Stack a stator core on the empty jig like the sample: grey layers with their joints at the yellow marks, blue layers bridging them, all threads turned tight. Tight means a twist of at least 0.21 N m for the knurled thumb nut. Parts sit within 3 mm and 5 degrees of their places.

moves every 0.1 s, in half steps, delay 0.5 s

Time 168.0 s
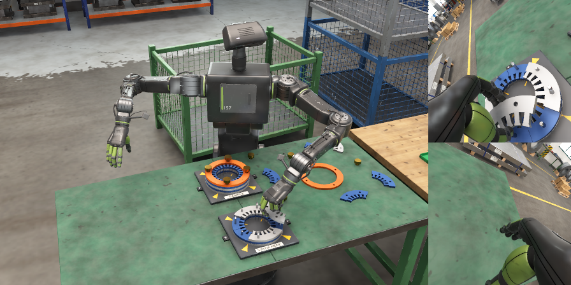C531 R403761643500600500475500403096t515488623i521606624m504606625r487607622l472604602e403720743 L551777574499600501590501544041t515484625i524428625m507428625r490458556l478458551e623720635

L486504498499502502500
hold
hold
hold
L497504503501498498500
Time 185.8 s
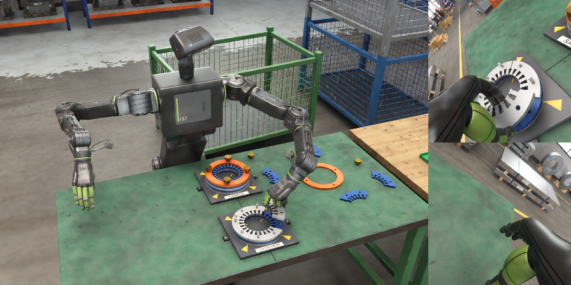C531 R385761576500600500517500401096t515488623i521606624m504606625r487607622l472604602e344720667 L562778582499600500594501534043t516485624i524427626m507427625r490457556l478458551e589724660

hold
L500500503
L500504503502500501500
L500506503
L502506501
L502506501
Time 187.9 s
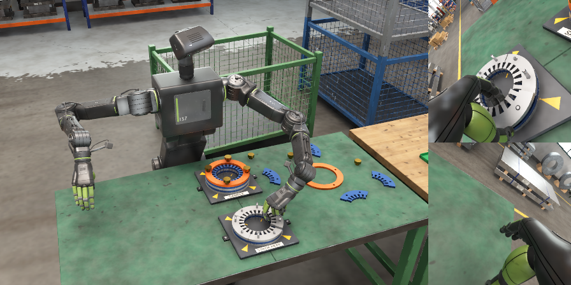C531 R385761576500600500517500401096t515488623i521606624m504606625r487607622l472604602e344720667 L561789581497600502593502536043t516485624i524427626m507427625r490457556l478458551e586728658

hold
L502498501t501487499i499506499m499506499
Lt501500500i500501500m500501500
L500496503t500502500i500498500m500498500
Lt500503500i500496500m500496500
Lt500506500i500490500m500490500r500501502l500501501
Lt499505500r500501504l501502505
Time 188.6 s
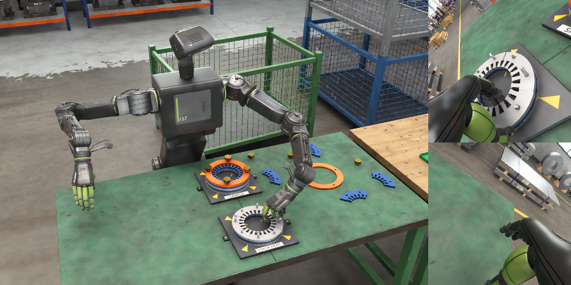C531 R385761576500600500517500401096t515488623i521606624m504606625r487607622l472604602e344720667 L561791581497600502593502536043t516485624i524427626m507427625r490457556l478458551e586729658

Lt499501500i500495500m500495500l500501503
Lt499498500r500501506l501502503
Ll501502503
L500496503r500501505
L500482506r500500502
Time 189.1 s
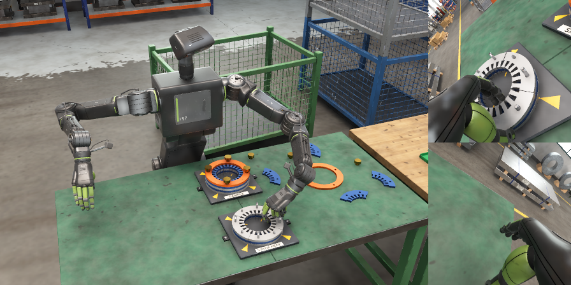C531 R385761576500600500517500401096t515488623i521606624m504606625r487607622l472604602e344720667 L560790581497600502593502536057t516491625i524419626m507419626r490458557l478459552e586729658

L502458510r500500502l500500502
L505452531r500500501
L507462565e547478565
L511482591499500502500l500499501e553486586
L510500604499500502500e548492597
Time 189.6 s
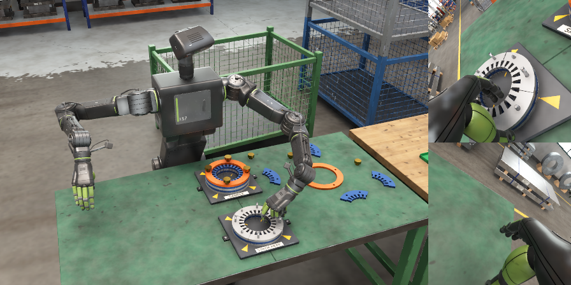C531 R385761576500600500517500401096t515488623i521606624m504606625r487607622l472604602e344720667 L560790581497600502593502536059t515490625i524416626m507417626r490460565l479462557e586729659

L512510605
L510512604500498500500l501500500
L509510603
L509510606
L512512605
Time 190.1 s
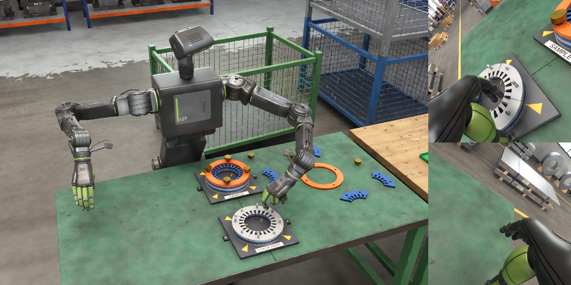C531 R385761576500600500517500401096t515488623i521606624m504606625r487607622l472604602e344720667 L562781597497600501593502536059t515490625i524416626m507417626r490460566l478461559e598724677

L512512605
L510512604500500500500
L510512604
L509512603500500500500
L510512599
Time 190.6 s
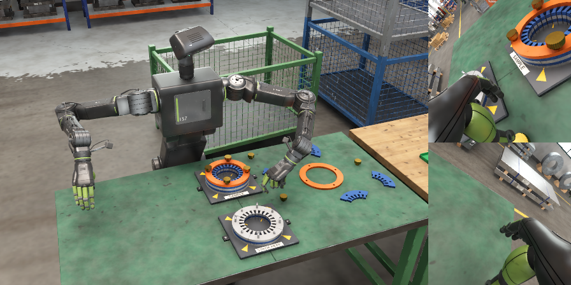C531 R385761576500600500517500401096t515488623i521606624m504606625r487607622l472604602e344720667 L565785626498600501593501537059t515490625i524416626m507417626r490460566l479461560e604721704

L509512582
L505516555
L503516527
L502508510
hold
